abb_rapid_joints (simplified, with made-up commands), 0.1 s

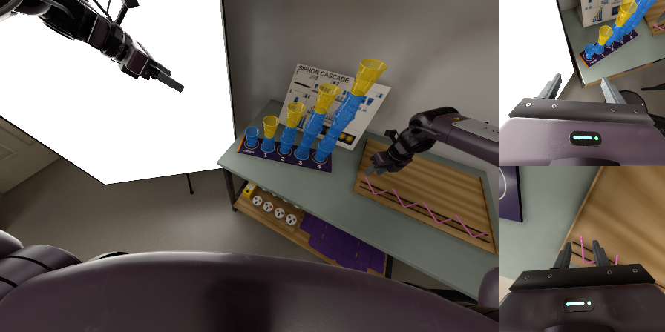R joints 95 55 -123 63 -62 15 -86, 543 -477 830, 5 1 -100, 15 -99 0, 40. L joints 135 65 -116 98 -62 28 -96, 572 265 1169, 43 -45 -78, -75 -66 -3, 77. Torso joints 719. Base. Camera 127 6 1419, 56 5 -83, 9 -100 0
T_ROB_R: MoveAbsJ [94.8,54.6,-122.9,63.2,-61.7,15.0,-86.5], v10, fine, tool0;
T_ROB_R: g_MoveTo 39.7;
T_ROB_L: MoveAbsJ [135.4,64.8,-116.3,97.6,-62.3,27.6,-96.1], v10, fine, tool0;
T_ROB_L: g_MoveTo 77.4;
Set_torso [719.3];
Set_base [0.0,0.0,0.0];

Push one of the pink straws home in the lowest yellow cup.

T_ROB_R: MoveAbsJ [94.0,54.2,-122.9,62.6,-61.2,15.1,-86.4], v40, fine, tool0;
T_ROB_R: g_MoveTo 14.7;
T_ROB_L: MoveAbsJ [135.4,64.8,-116.3,97.5,-62.3,27.6,-96.1], v10, fine, tool0;
Set_base [0.0,0.1,0.0];
